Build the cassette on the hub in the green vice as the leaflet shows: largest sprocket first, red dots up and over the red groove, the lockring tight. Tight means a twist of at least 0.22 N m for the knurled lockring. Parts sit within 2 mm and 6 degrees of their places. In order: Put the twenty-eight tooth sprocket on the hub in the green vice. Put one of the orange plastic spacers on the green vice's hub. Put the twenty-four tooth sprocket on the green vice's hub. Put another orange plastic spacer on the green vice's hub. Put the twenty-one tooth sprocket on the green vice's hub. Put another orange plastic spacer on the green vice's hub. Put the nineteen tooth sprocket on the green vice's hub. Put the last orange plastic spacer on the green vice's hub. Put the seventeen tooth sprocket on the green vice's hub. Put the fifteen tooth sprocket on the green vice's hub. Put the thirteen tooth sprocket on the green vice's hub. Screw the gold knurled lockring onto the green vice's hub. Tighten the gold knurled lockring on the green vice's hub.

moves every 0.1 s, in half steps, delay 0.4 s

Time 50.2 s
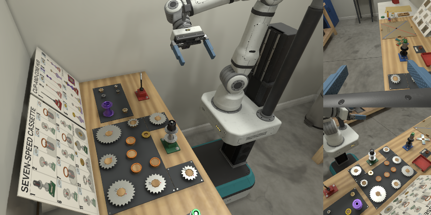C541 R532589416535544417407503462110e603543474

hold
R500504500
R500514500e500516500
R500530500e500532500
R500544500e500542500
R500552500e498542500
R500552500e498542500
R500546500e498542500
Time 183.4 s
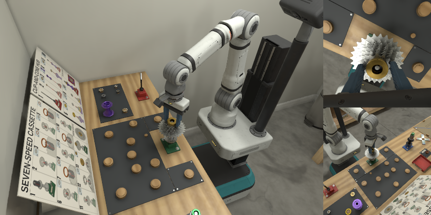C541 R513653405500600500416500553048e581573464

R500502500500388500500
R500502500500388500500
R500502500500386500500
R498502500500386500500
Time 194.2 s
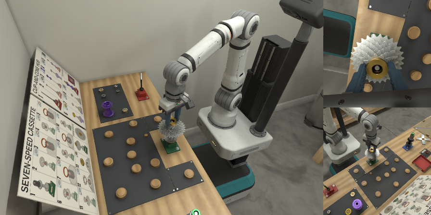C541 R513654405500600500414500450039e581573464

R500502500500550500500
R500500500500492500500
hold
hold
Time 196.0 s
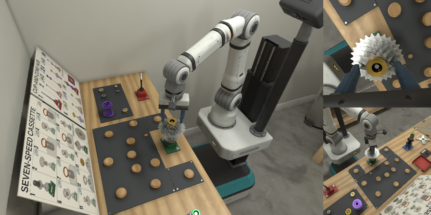C541 R513651405500600500400500505065e582573465

R521448518
R509474509
hold
hold
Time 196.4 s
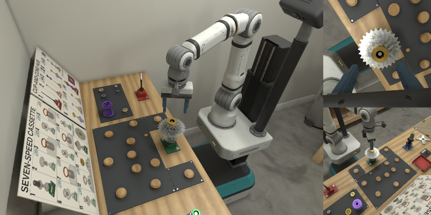C541 R516636408499600500400499504070e588572470

hold
hold
hold
hold
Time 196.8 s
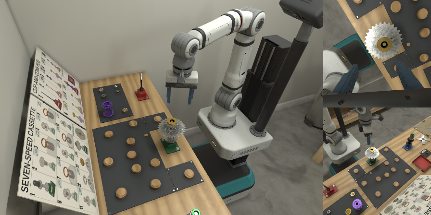C541 R518631410500600500400500504070e589572471

hold
hold
hold
hold
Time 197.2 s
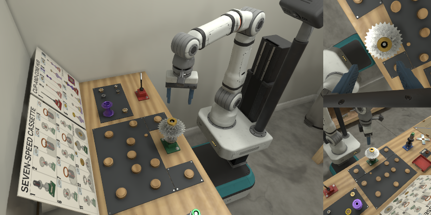C541 R518631410500600500400500504070e589572471

hold
hold
hold
hold
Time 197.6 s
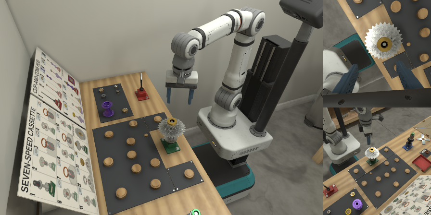C541 R518631410500600500400500504070e589572471

done
